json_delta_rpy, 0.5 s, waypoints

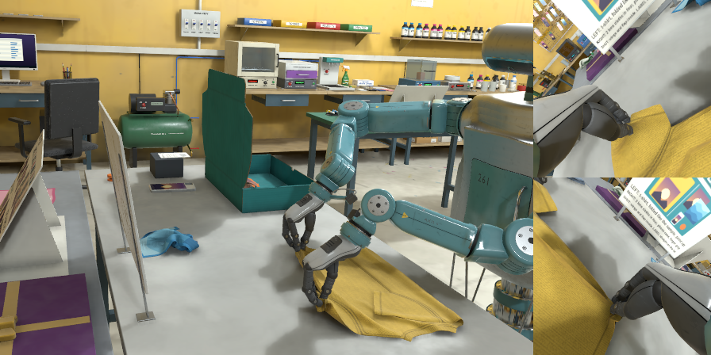R 584 -188 33, 1 0 -100, 100 -1 1, 0, tips 15 35 125, 22 49 125, 4 47 125. L 665 101 47, 0 -1 -100, -100 0 0, 0, tips 15 -38 125, 21 -52 126, 4 -50 125. Base. Camera 1131 968 568, -35 -90 -27, -94 35 5

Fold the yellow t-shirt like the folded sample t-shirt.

{"right": {"position": {"x": -11.8, "y": -0.2, "z": 18.7}, "rotation": {"roll": 0.0, "pitch": -4.5, "yaw": 0.0}, "grip": 0.01, "thumb": {"thumb_x": 0.7, "thumb_y": 16.5, "thumb_z": -6.0}, "index": {"index_x": -1.4, "index_y": -9.1, "index_z": -3.3}, "middle": {"middle_x": 0.4, "middle_y": -4.4, "middle_z": -2.4}}, "left": {"position": {"x": -32.5, "y": 0.1, "z": 47.3}, "rotation": {"roll": 0.0, "pitch": -4.7, "yaw": 0.0}, "thumb": {"thumb_x": 1.1, "thumb_y": -14.8, "thumb_z": -4.9}, "index": {"index_x": -1.3, "index_y": 10.3, "index_z": -3.7}, "middle": {"middle_x": 0.4, "middle_y": 3.3, "middle_z": -1.7}}, "base": {"forward": -0.1, "left": -0.5, "turn_left": 0.0}}
